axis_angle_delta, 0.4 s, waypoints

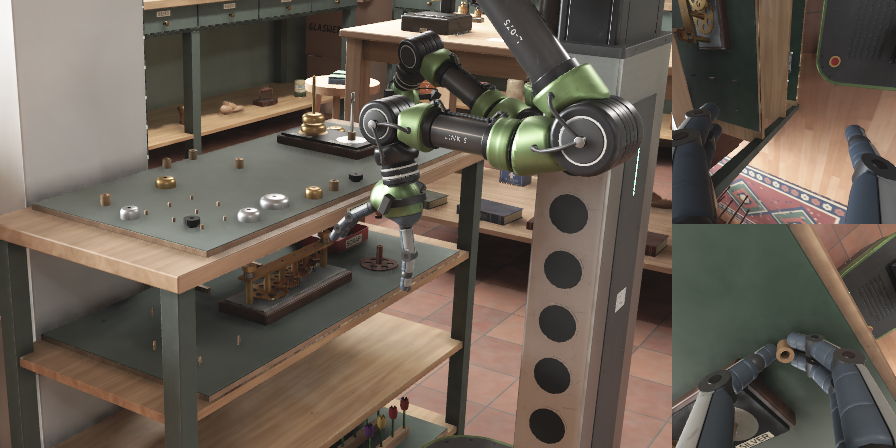R 438 -331 30, -1 0 -100, -83 55 0, 10, tips 0 -15 146, 12 12 147, -12 12 147. L 175 216 -8, 39 -2 -92, -92 5 -39, 126, tips 0 75 145, 12 -74 147, -12 -74 147. Base. Camera -638 1573 565, 52 -80 -31, -83 -55 3

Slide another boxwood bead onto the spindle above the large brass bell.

right position: 0.3 0.0 3.9; gripper: 0.0; thumb: 0.0 0.6 -0.2; index: 0.0 -0.3 -0.1; middle: 0.0 -0.3 -0.2
left position: 0.0 0.0 0.0
base: 0.0 0.0 0.0
